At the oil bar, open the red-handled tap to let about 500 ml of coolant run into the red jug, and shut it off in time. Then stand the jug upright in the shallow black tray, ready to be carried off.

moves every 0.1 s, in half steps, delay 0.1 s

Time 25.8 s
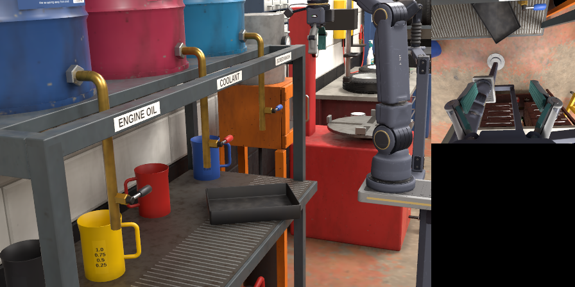C515 R579547679500600500543500590096e615519620

hold
R491514495501500502500
R477534488502500506500
R461554481503500510500
R447572474506502513500
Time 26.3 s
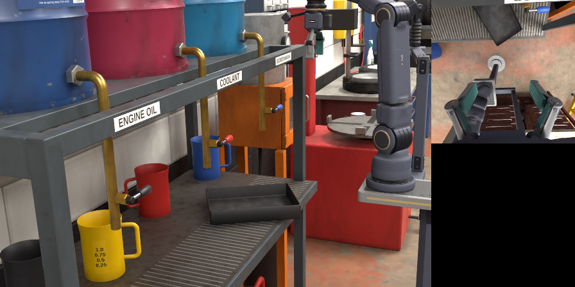C515 R575552677497600501543500590096e616519618

R440584472507502515500
R437588471507502515500
R436590473506504516500
R436590473504504517500
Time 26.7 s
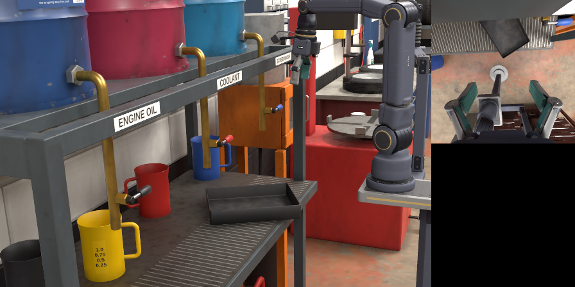C515 R562571671487599506545500589096e620519613

R436590475504504517500
R434590477507506518500
R432592481505508519500
R432592484505508519500
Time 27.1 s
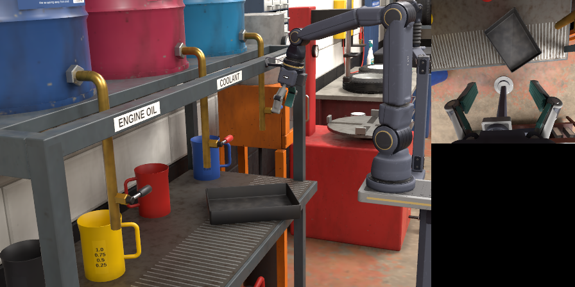C515 R547591666475596511548503588096e619519613

R431590489504508520500
R429588496504508520500
R426586504504508520500
R421582511503506523500
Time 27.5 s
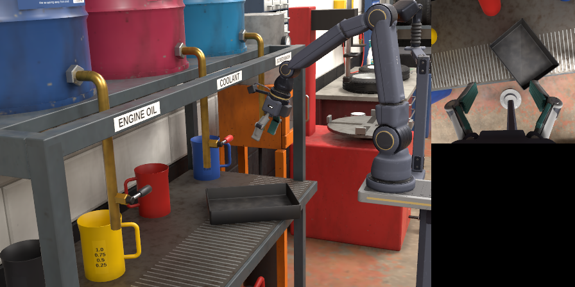C515 R532611664463592515553507584096e610520621

R413572520506500526500
R408562530509492526500
R403550536510484528500
R398538543513476528486
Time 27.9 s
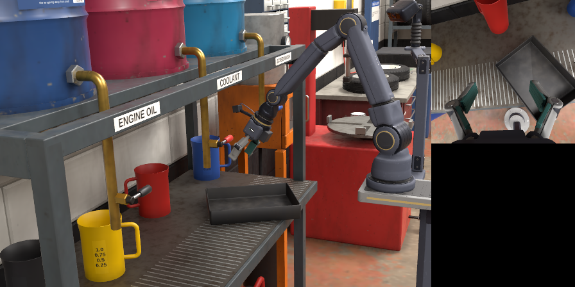C515 R513627669447583518549512586096e594526635

R394526544516468528500
R391518541517464530473
R390510539517464530500
R387504539517462530461
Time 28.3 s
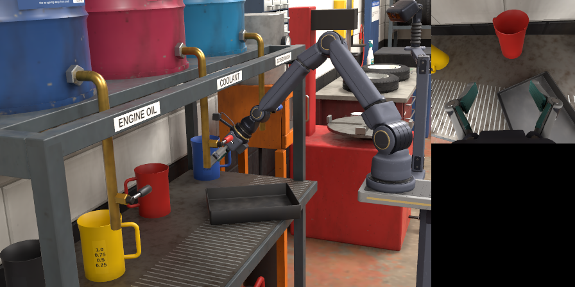C515 R490632678428568511524510596096e586540659

R393500537516466526500
R402498532514474520468
R421498524509484514500
R445500515505492509500
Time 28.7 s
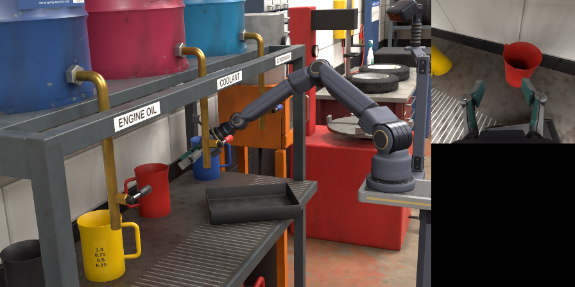C515 R467633684417555500501502600066e581563677

R469500510
R487500506
hold
hold
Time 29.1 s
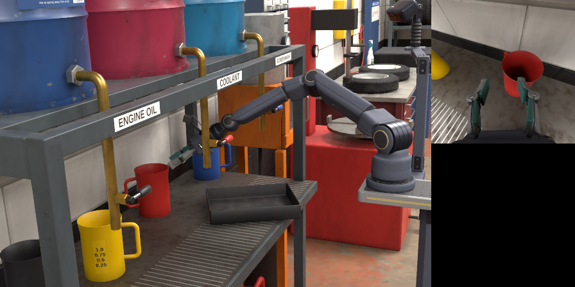C515 R462632685415553499499500600056e577571678

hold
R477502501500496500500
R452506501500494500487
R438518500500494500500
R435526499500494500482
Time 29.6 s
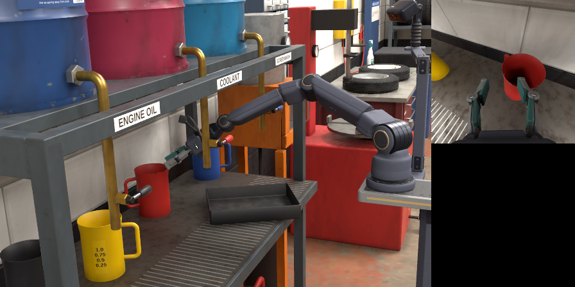C515 R456633686415553497496500600056e574576678

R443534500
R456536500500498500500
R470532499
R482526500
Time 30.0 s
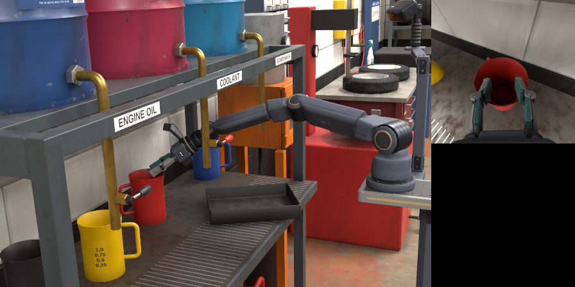C515 R444640686416554493493500600043e563591673

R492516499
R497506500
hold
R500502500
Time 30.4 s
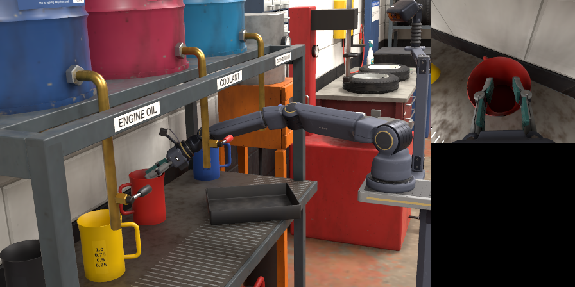C515 R442643686416553494493500600038e560595670

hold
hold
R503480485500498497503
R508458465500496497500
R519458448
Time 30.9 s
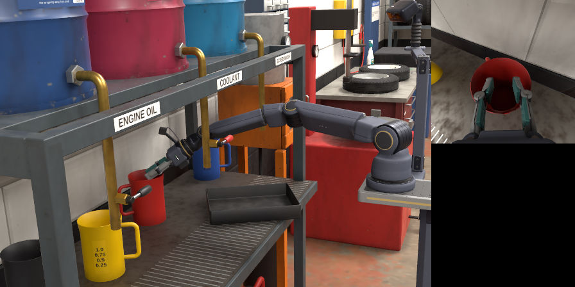C515 R442640683416554493492500600038e560593670

R526480437
R507512445499500498500
R479534463
R471536480499500498497
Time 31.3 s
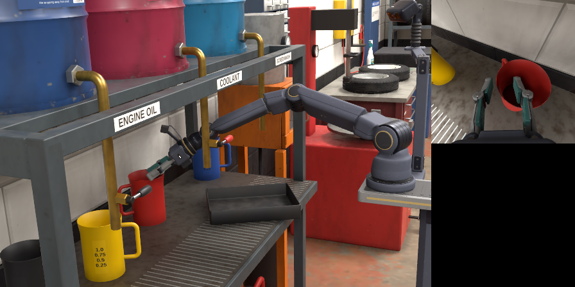C515 R444639671417555492491500600041e562581670

R475524492
R486512496
hold
hold
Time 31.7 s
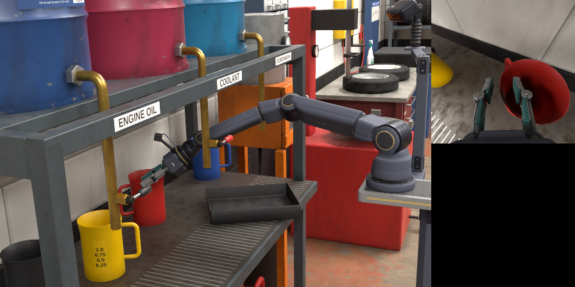C515 R440643670417555492491501600038e557587666

hold
hold
hold
R500500500500500500462
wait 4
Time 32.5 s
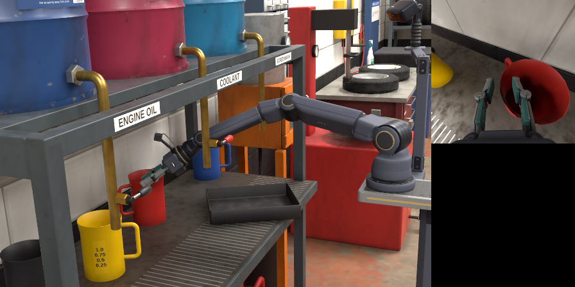C515 R440643670417555492491501600033e557587666

hold
hold
hold
hold
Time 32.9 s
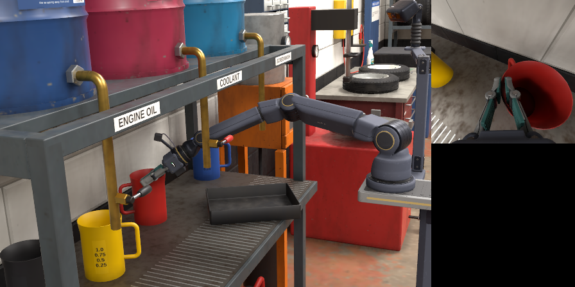C515 R440643670417555492491501600007e557587666

hold
R505490496501498502500
R512470490501494502500
R521458485500488500500
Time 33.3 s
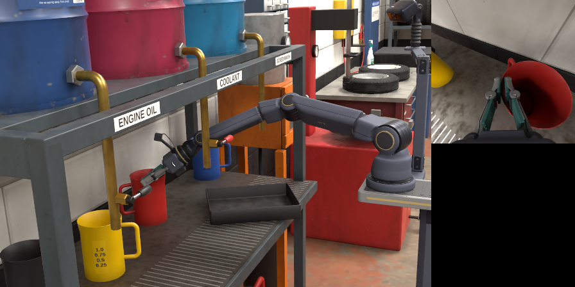C515 R440643669417555492491500600006e558586666

R530462480502484499500
R527472480500486500500
R515486490
hold
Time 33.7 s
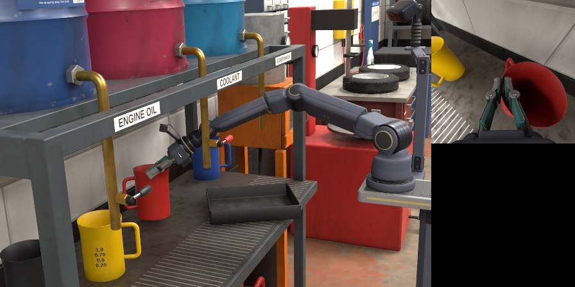C515 R446635665418555485481500598006e563580670

hold
hold
R515496487503488500500
R532490473506476501500
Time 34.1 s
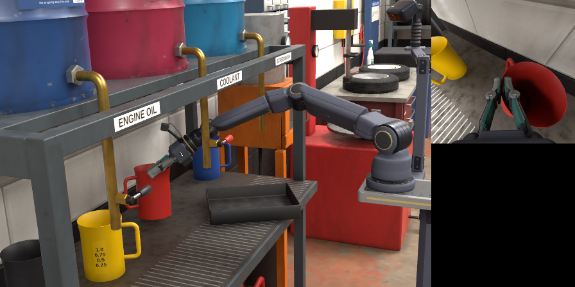C515 R447634665418555483480500598006e564580671

R548486460507466502500e540514539
R559484449507458502500
R565484444507454502500
R565488441505452503500
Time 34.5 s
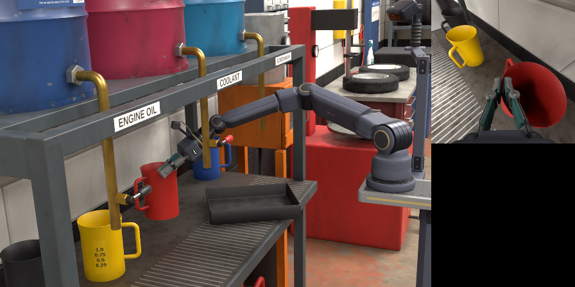C515 R458631655425556465454495589006e572582678

R567494437504450502500
R572500433504450502500
R576506432501452502500
R579512432500452500500
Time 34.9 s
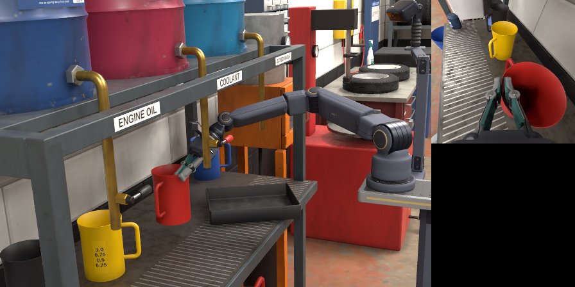C515 R473630641441556442426491567006e579586684

R579512432500450500500
R581512435500450500500
R585516440500452500500
R583520444500454500500
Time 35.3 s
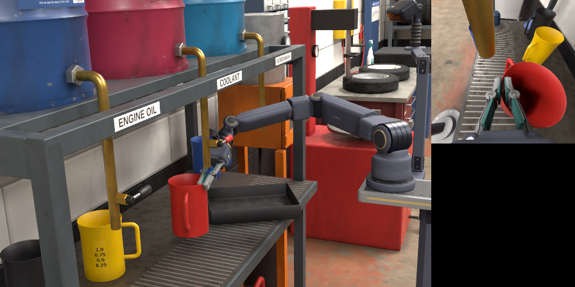C515 R490633627465556425407490536006e582591686

R567530455499460498500e498532501
R550538469499470498500e494536499
R529538481500484500500
R514530491500494500500
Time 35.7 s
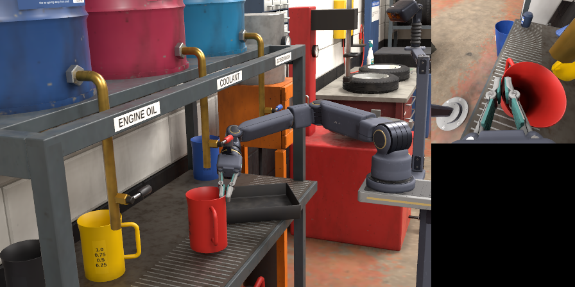C515 R503640618485556418401491511006e582597687

R503516497
R500506500
hold
hold
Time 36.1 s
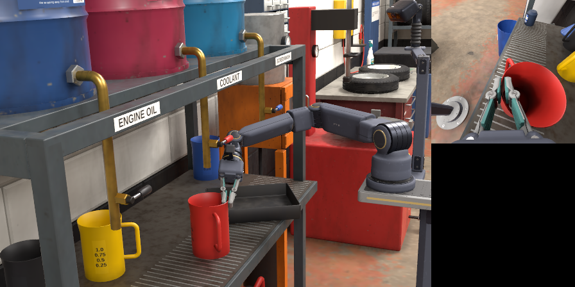C515 R504643618486556418401491510006e582599687

R501500502500500500534
hold
R500500500
hold
hold
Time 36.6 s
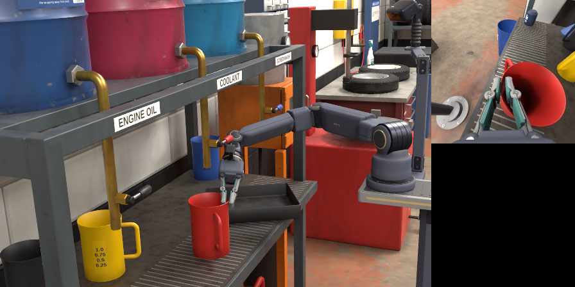C515 R504643618486556418401491510013e582599687

hold
hold
hold
hold
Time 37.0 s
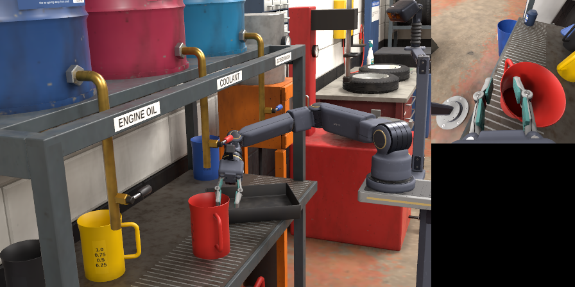C515 R504643618486556418401491510040e582599687

hold
R504488507503502500500
R508466522505506503500
R515456531513514510500
R525464531526524515500
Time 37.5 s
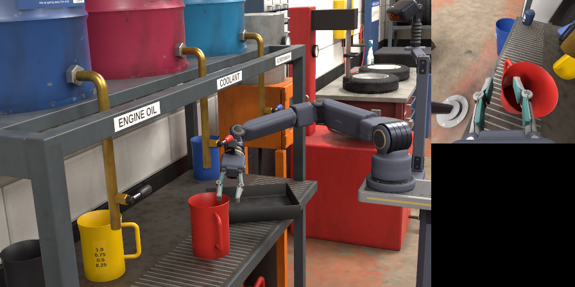C515 R505638621482558421402488513040e585596688

R532474523535532518500
R533484512537534516500
R530488499537532513500e536356452
R525486490535526510500
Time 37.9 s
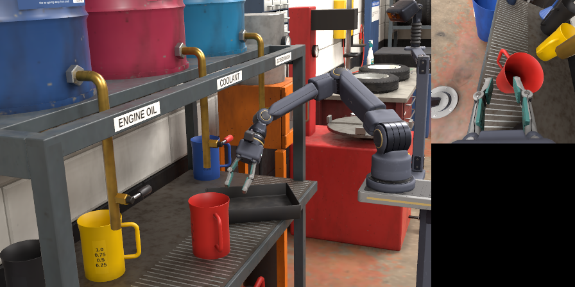C515 R512633625458573445409471531040e599572688

R523484484532524507500
R519478479531522503500
R515470474531520503500
R514466473531520503500
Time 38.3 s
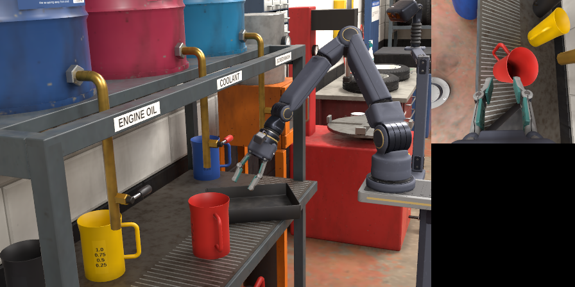C515 R517629621447581473417458537040e600538664

R511452473534522506500
R507436471535522508500
R503422479537522511500
R497408497540524517500
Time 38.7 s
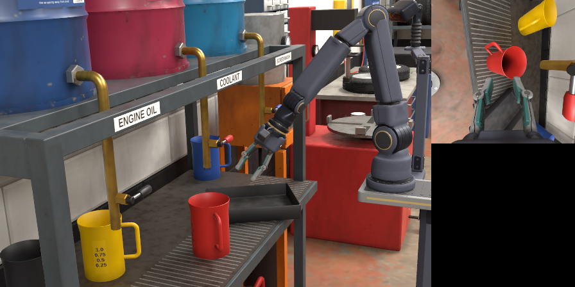C515 R519618615441581503426445538040e605521623

R491400515540524524500
R484406531539522525500
R481428539533516522500
R475462536523510515500
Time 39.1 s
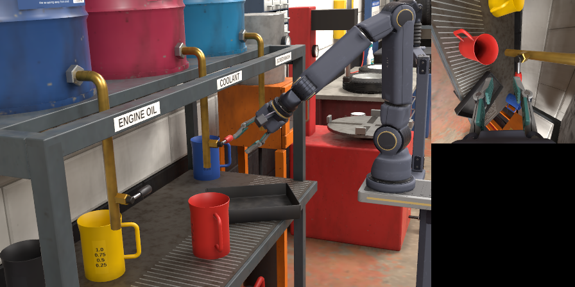C515 R517597619433565535442424530040e617519610

R476488528513506510500
R486500514
hold
R500500500
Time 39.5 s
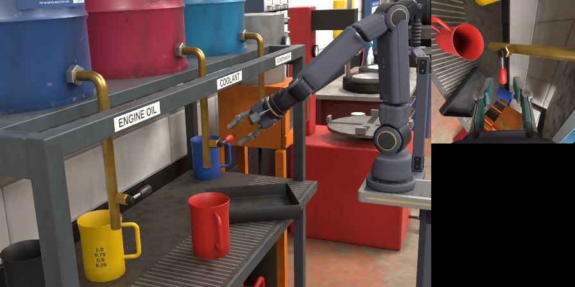C515 R513594624430558543448418525040e614519612

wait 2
R483514511500500500495
R469526523500500500492
R468528524
R474524519e458508540
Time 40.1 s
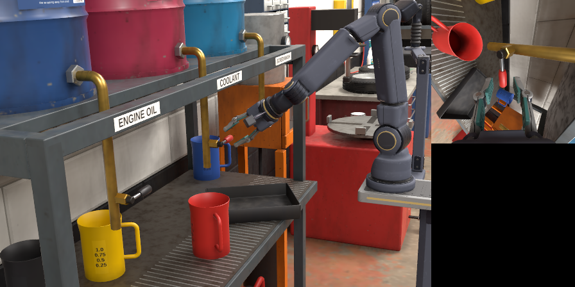C515 R510597626430558543448418525040e608520616

R485514510
hold
hold
R502500499500500500468
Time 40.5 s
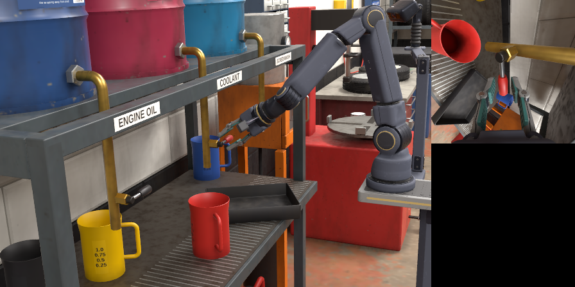C515 R507600629430558543448418525032e602521622

hold
hold
hold
hold
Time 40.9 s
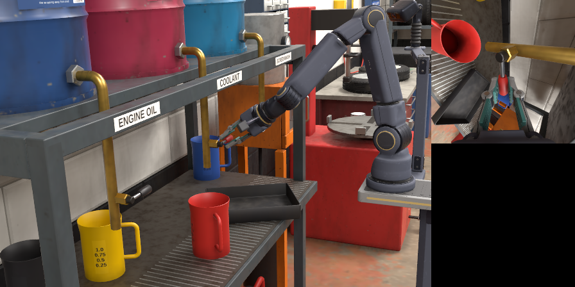C515 R507600629430557543448418525017e602521622

hold
hold
hold
R500494500512500495500
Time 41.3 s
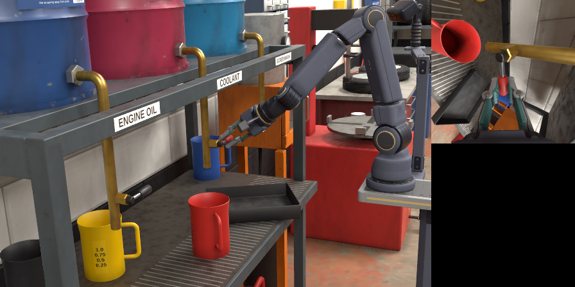C515 R507600629430557543448418525016e602521622

R499486498524500488500
R499480498537500482500
R496476495546500480500
R496474493553500477500
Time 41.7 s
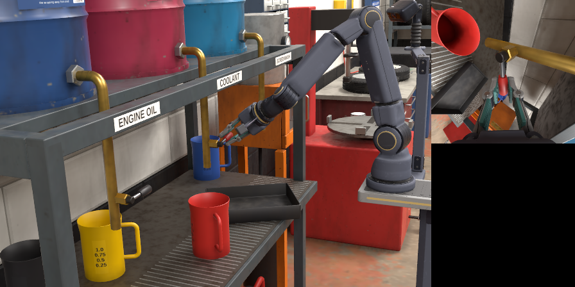C515 R507598629435556552441420512016e599522622

R494474489558498473500
R493474485561498473500
R490476482564498471500
R489480480562498472500
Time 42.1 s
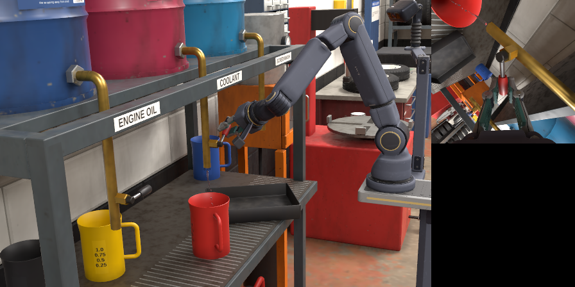C515 R506592626445541573426435481016e586526622

R489484478560498472500
R489488478555498473500e441536476
R489492480551500476500e455532470
R492496484542500478500e473520460
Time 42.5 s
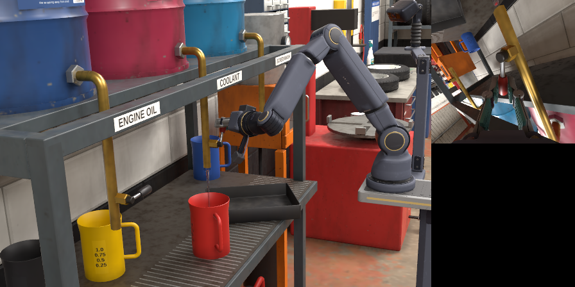C515 R503587622451517586416465459016e572534617

R494500487533498483500e485512463
R496502493518498490500e493506479
hold
R500504500502500496500
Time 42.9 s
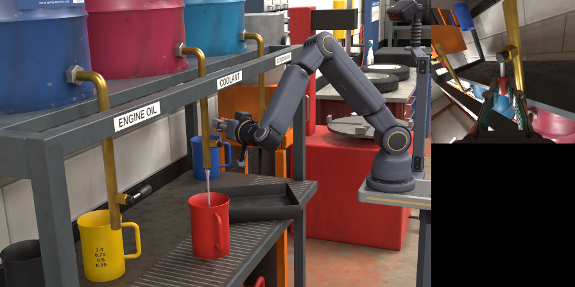C515 R502586619452502588413484453017e568537610

hold
hold
hold
hold
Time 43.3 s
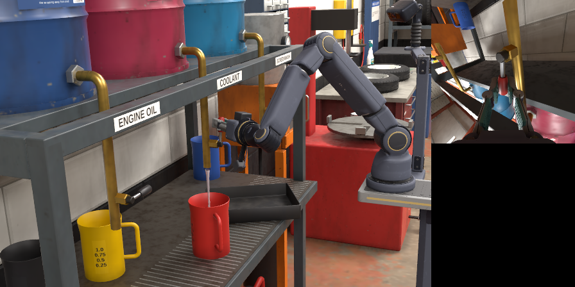C515 R502586619452501588413484453017e568537610

hold
hold
hold
hold
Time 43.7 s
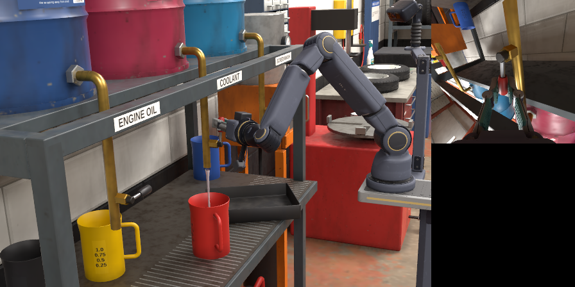C515 R502586619452501588413485453017e568537610

hold
hold
hold
hold
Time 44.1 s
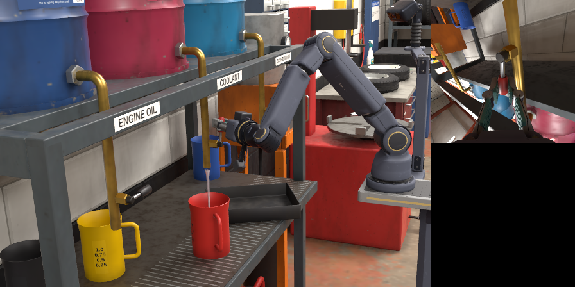C515 R502586619452501588413485453017e568537610

hold
hold
hold
hold
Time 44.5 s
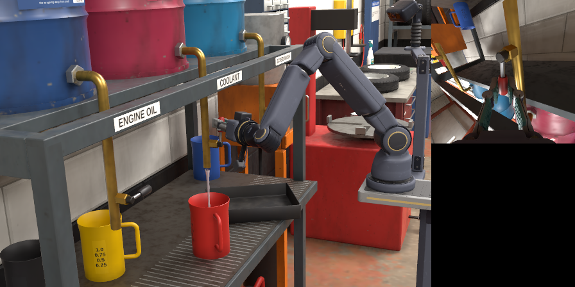C515 R502586619452501588413485453017e568537610

hold
hold
hold
hold
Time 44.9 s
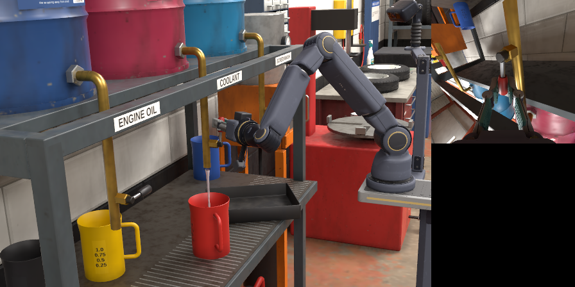C515 R502586619452501588413485453017e568537610

hold
hold
hold
hold
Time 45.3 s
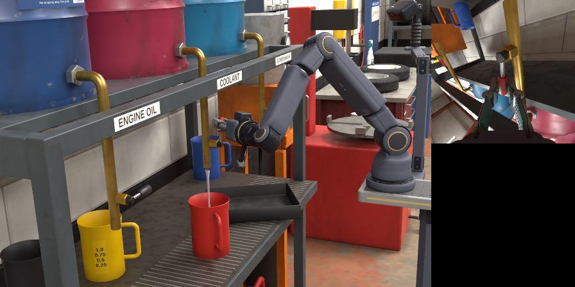C515 R502586619452501588413485453017e568537610

hold
hold
hold
hold
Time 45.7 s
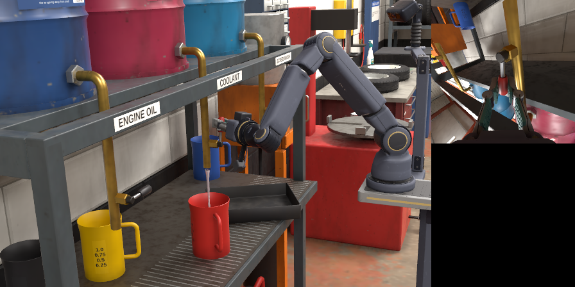C515 R502586619452501588413485453017e568537610

hold
hold
hold
hold
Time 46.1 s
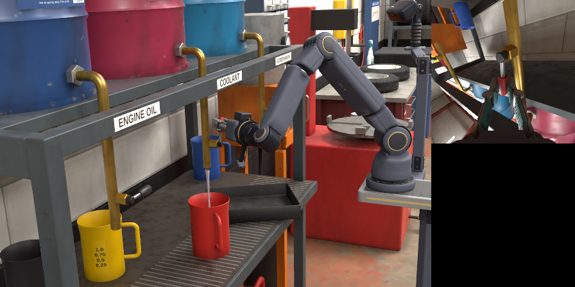C515 R502586619452501588413485453017e568537610

hold
hold
hold
hold
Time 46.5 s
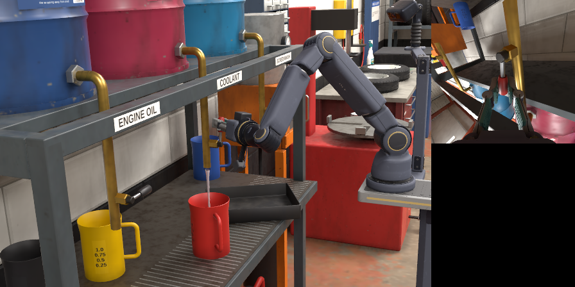C515 R502586619452501588413485453017e568537610

hold
hold
hold
hold
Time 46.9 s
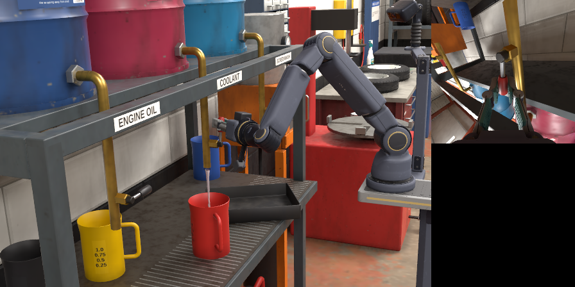C515 R502586619452501588413485453017e568537610

hold
hold
hold
hold
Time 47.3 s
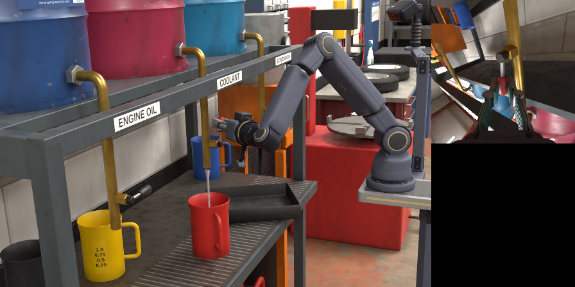C515 R502586619452501588413485453017e568537610

hold
hold
hold
hold
